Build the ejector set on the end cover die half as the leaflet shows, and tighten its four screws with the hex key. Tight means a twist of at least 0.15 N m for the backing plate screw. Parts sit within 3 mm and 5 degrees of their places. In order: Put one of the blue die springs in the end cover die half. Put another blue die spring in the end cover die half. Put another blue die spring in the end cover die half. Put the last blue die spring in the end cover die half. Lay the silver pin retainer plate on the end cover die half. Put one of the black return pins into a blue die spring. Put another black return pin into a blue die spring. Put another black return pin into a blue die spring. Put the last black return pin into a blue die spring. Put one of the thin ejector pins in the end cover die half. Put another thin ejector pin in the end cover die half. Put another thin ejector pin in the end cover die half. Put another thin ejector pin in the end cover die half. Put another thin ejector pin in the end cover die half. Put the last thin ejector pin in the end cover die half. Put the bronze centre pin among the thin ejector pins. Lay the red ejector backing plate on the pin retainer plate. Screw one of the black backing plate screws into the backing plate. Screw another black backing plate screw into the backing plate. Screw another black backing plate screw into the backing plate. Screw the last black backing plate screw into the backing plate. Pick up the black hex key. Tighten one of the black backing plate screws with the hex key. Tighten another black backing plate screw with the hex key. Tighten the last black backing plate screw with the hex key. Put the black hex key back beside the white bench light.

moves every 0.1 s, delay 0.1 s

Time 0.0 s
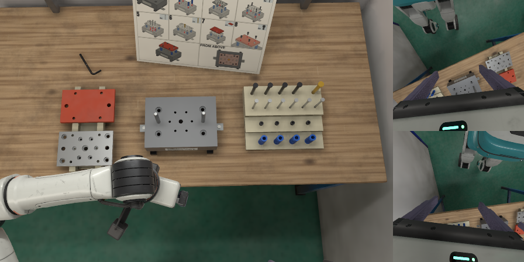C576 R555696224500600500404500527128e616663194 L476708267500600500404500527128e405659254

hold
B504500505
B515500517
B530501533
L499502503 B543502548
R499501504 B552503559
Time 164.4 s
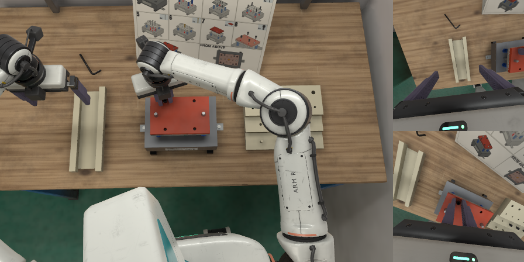C576 R479744335500600500587500549018e544661301 L412725328500600500600500502128e375668263

R500500500500445500500
R500500500500444500500
R500500500500444500500
R500500500500445500500
R500500500500446500500
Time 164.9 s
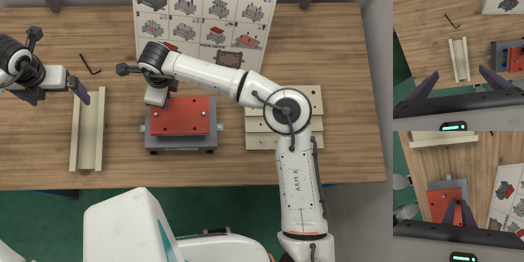C576 R479744335500600500501500600018e545664301 L412725328500600500600500502128e376668263

R500501500500445500500
R500500500500445500500
R500500500500445500500
R500500500500445500500e499503501
R500500500500445500500
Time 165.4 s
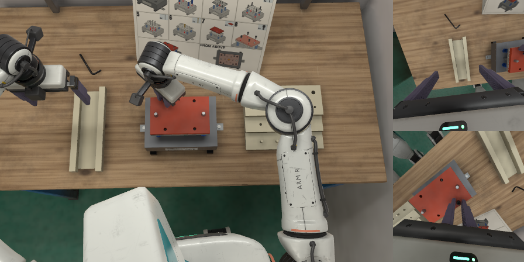C576 R479745335500600500415500552018e546667302 L412725328500600500600500502128e375668263

R499500500500445500500
R500500500500445500500
R500500500500445499500
R500500500500445499500
R500500500500448500500
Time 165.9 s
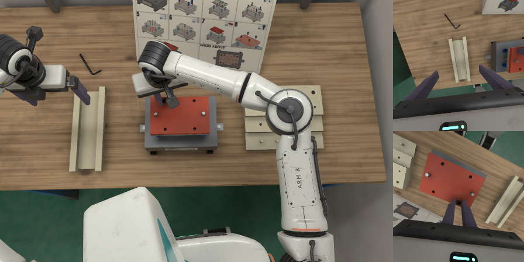C576 R479744335500600500412500453018e546670302 L412725328500600500600500502128e376668263

R500500500500468500500
R500500500500489500500
R500500500500498500500
hold
hold
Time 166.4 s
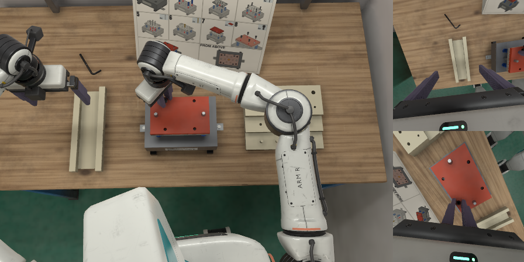C576 R479744335500600500437500422018e546671302 L412725328500600500600500502128e376668263

R500500500500503500491
R500500500500509500500
R500500500500526500500e500494499
R500500500500542500500
R500500500500550500500
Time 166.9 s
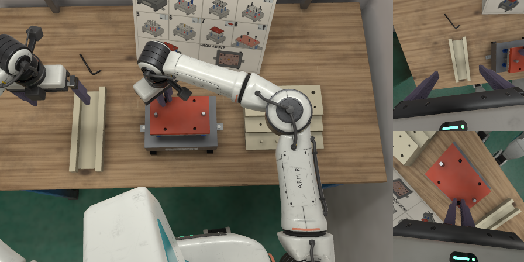C576 R479744335500600499413499450012e546669302 L412725328500600500600500502128e376667263

R500500501501551499500
R500500501500551499500
R500500500500551500500
R500500500501552500500
R500500500500552500500
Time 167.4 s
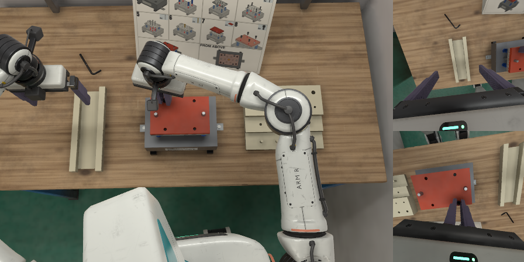C576 R479745335500600500410500543012e545668302 L412725328500600500600500502128e376668263

R500500500500551500500e499492498
R500500501500551500500
R500500501500551500500
R500500501500551500500
R500500500501551500500
